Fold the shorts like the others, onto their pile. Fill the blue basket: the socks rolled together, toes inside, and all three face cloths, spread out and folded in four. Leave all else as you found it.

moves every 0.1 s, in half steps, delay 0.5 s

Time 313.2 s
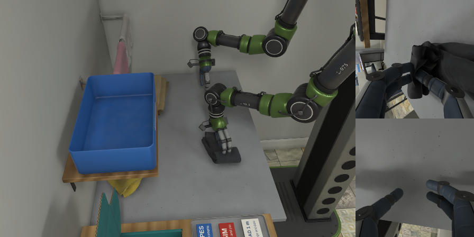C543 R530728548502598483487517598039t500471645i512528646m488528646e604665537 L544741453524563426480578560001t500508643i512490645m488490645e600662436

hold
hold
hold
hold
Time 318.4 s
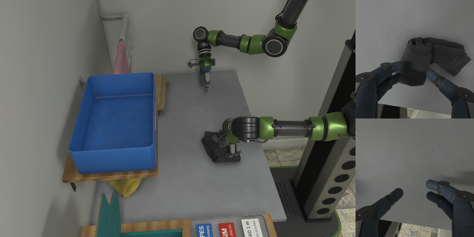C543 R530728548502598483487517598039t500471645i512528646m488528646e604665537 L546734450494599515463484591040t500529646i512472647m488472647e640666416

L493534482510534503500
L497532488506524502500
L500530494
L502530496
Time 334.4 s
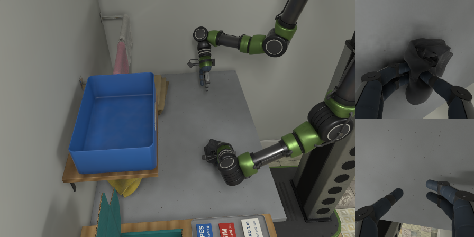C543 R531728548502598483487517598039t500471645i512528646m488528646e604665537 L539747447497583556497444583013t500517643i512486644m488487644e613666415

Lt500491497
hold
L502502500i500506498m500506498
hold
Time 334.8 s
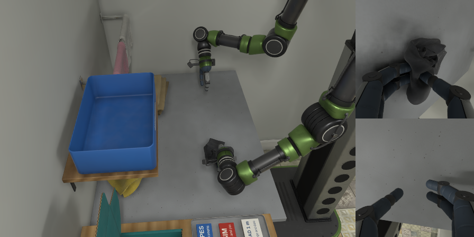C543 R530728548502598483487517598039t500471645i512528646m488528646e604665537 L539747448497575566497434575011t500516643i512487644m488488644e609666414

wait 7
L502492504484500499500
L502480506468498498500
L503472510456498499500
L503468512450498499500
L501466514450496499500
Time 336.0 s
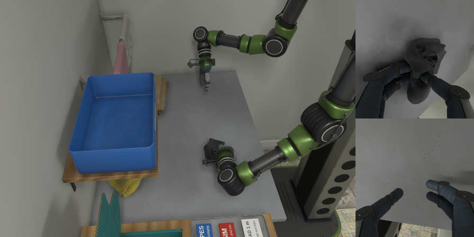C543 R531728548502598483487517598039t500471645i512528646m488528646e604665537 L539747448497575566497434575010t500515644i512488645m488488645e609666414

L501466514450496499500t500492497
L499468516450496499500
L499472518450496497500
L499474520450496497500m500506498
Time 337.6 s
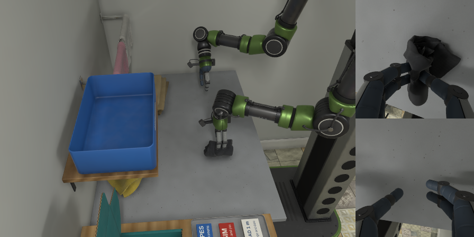C543 R531728548502598483487517598039t500471645i512528646m488528646e604665537 L539736458503595467491533594007t500512643i512488645m488489645e616666422

L500518528454498495500
L499520524464498496500
L499520522476498497500t500493497i500507497
L501522518488498499500
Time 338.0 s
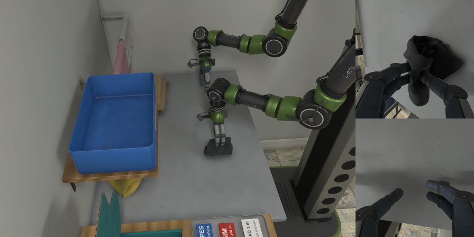C543 R530728548502598483487517598039t500471645i512528646m488528646e604665537 L538737462507581442491558581006t500512643i512488645m488489645e606664431

L501524516496496500500m500507497
L501526514
L501524512
L502518508500498500500
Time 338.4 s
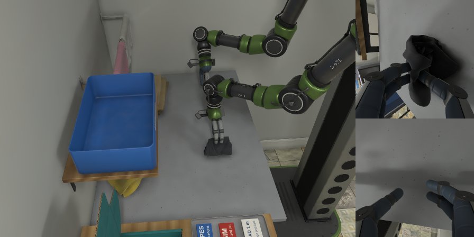C543 R530728548502598483487517598039t500471645i512528646m488528646e604665537 L538740466509566425492575565006t500511643i512488645m488489645e596658443

hold
L502504500
hold
hold
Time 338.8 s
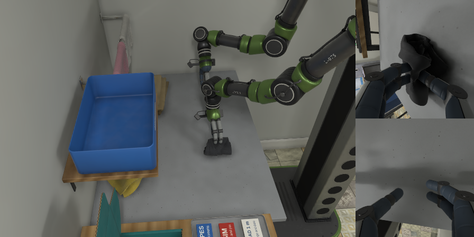C543 R531728548502598483487517598039t500471645i512528646m488528646e604665537 L538744469511564424491577564006t500511643i512488645m488489645e591655448

hold
L502500498516502503500t500494498i500507498m500506498
L502496500532502504500
L502494500540502506500t500497500i500504499m500504499
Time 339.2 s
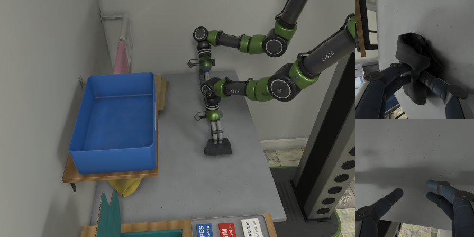C543 R531728548502598483487517598039t500471645i512528646m488528646e604665537 L538745469511564424490577563006t500511643i512488645m488489645e590654450

L502492500540502506500t500502501i500499500m500498500
L502494502534502506500t500506502i500496501m500495501
L502494502530502504500t500508502i500494501m500493501
L502496504528502502500t500507501i500495500m500494500
L500496504526500503500t500505500i500494500m500493500
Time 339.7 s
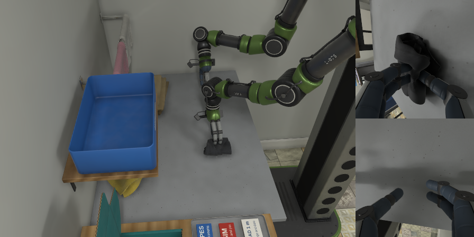C543 R530728548502598483487517598039t500471645i512528646m488528646e604665537 L538745470510573432490568572007t500512643i512487646m488489646e595658443

L500494504522500503500i500495500m500494500
L500494504520500503500t500504500i500494500m500494500
L500494506522500505500t500503500m500498500
L500494508526500504500t500505500i500494500m500497500
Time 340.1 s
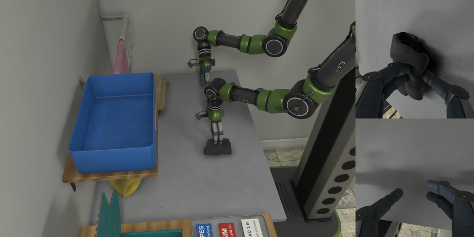C543 R531728548502598483487517598039t500471645i512528646m488528646e604665537 L538745471507584446489554583020t500519646i512482647m488482647e602662436

L501492512528500504500t500503500m500499500
L501492512528500502500t500505500i500494500m500496500
L499490512526500503500
L501492512522500503500t500502500m500498500
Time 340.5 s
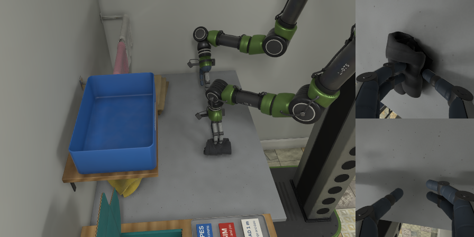C543 R531728548502598483487517598039t500471645i512528646m488528646e604665537 L538744472506590457488543589031t500524645i512475646m488476647e605664432

L499492514522500503500
L499492516522500505500i500501500
L499492516524500505500i500502500
L501494516526500504500t500499500i500503500m500501500
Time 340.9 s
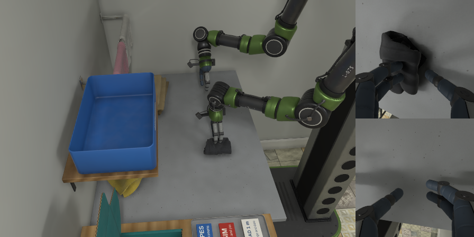C543 R531728548502598483487517598039t500471645i512528646m488528646e604665537 L537743475504596471487529595041t500528645i512469647m488472647e608665429

L501494510528500504500t500498500i500501500m500502500
L500496504532500504500t500494499i500504499m500505499
L502498500534500504500t500499500i500501500m500501500
L500498498534500504500t500499500i500502500m500501500
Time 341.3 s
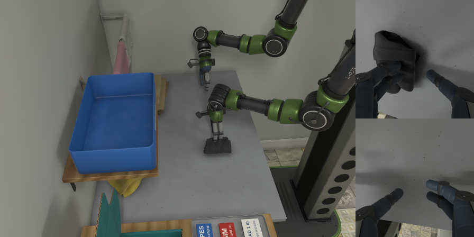C543 R530728548502598483487517598039t500471645i512528646m488528646e604665537 L537742478502599483487517598042t500529645i512468647m488472647e611665426

L502490496t500501500m500499500
L502480494510500501500t500504500i500499500m500497500
L504472492500500500500t500506500i500498500m500495500
L504468492494500500500
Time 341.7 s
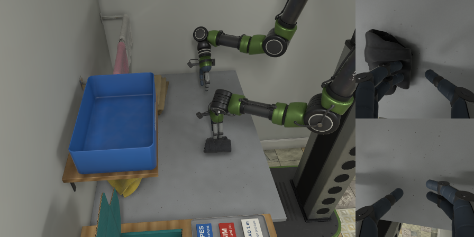C543 R531728548502598483487517598039t500471645i512528646m488528646e604665537 L537741479500600500487500599035t500525645i512471646m488475646e614666423

L504466492t500506500i500496500m500494500
L503466490494500498500i500496500
L503474486t500505500i500495500m500494500
L503480482496500498500t500504500i500496500
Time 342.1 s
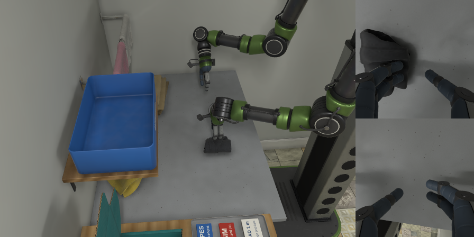C543 R531728548502598483487517598039t500471645i512528646m488528646e604665537 L537739479499600509487490599041t500529645i512471646m488472646e617667422

L503486480496500500500t500505500i500495500m500495500
L505488480i500496500
L505490478496500500500t500505500i500494500m500495500
L505490478
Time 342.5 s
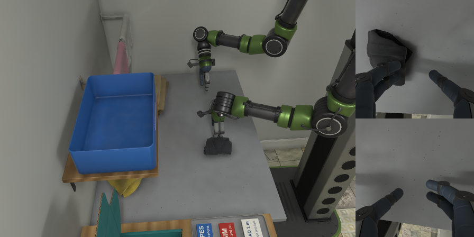C543 R531728548502598483487517598039t500471645i512528646m488528646e604665537 L537734477499600506487494599051t500535645i512467646m488466646e618667421

L505490478t500505500i500495500m500494500
L505490478498500500500m500496500
L505490478498500500500t500505500i500495500m500495500
L505490480m500496500
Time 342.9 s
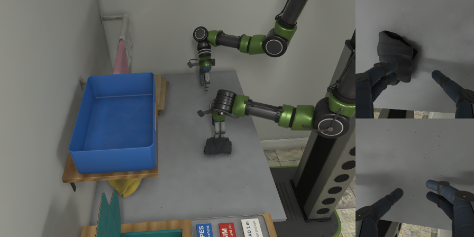C543 R530728548502598483487517598039t500471645i512528646m488528646e604665537 L537732474499600504487496599061t500540645i512462646m488462646e619667420

L503492484
L502496492498500500500
L502498496
hold
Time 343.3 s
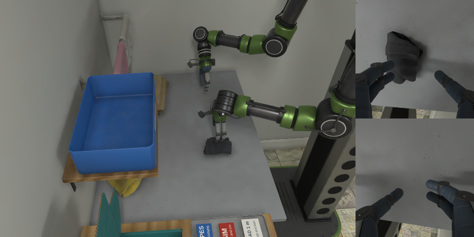C543 R531728548502598483487517598039t500471645i512528646m488528646e604665537 L538730471499600503487497599071t500545645i512457646m488456647e620667420

hold
hold
hold
L504500498498502508500t500502500i500498500m500498500
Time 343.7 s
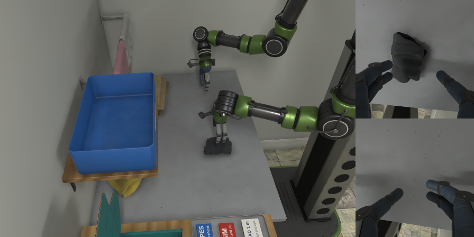C543 R531728548502598483487517598039t500471645i512528646m488528646e604665537 L538730469499600502487498599076t500547645i512454646m488454647e621667419

L504504496499504518500t500504500i500496500m500497500
L508508492498504528500t500505500i500495500m500496500
L509514487496506536500t500503500i500497500
L509518485494506542500t500504500i500496500m500495500
L509522483495506544500
L509524483495506544500t500505500i500495500m500495500
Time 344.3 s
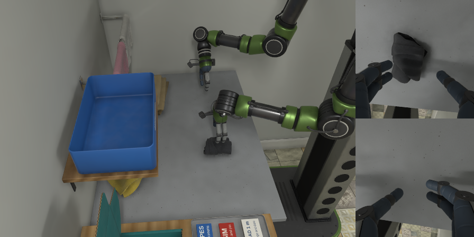C543 R530728548502598483487517598039t500471645i512528646m488528646e604665537 L538730469496600501488498599079t500549645i512453646m488452647e623667419

L509526483494506542500
L507526486494506538500t500505500i500495500m500495500
L505528490496506532500
L504532494497504522500
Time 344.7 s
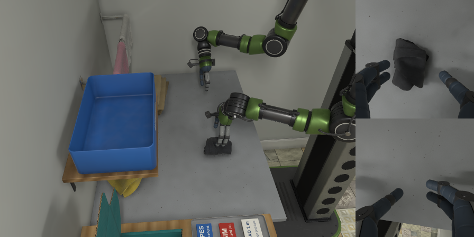C543 R531728548502598483487517598039t500471645i512528646m488528646e604665537 L539733467475597499491498600088t500553645i512448646m488448647e632667415

L500536496m500499500
L498542498
L494542498
L494538498
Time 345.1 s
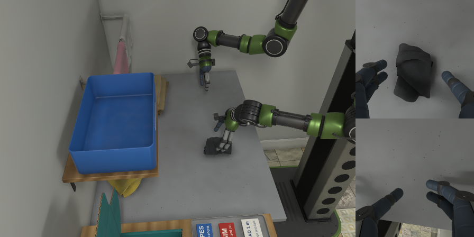C543 R531728548502598483487517598039t500471645i512528646m488528646e604665537 L539737465455589498495500600098t500558645i512443647m488443647e640666410

L496528498
L498518500
hold
hold
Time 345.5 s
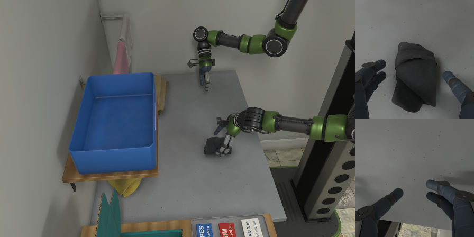C543 R531728548502598483487517598039t500471645i512528646m488528646e604665537 L538743464450587498496500600100t500559645i512443647m488442647e639666411

Lt500497500i500502500m500503500
Lt500496500i500503500
Lt500494501i500504501m500504501
Lt500499500i500501500m500502500
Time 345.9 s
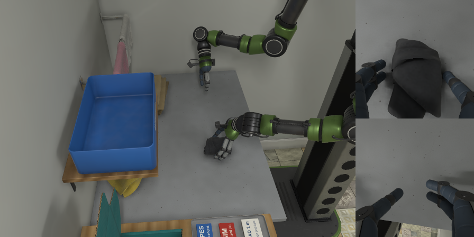C543 R530728548502598483487517598039t500471645i512528646m488528646e604665537 L538747464450587498496500600100t500559645i512443647m488442647e637666412

Lt500498500i500503500m500504500
Lt500498500i500502500m500502500
Lt500495500i500503500m500503500
Lt500495500i500503500m500503500
Lt500498500i500503500m500504500
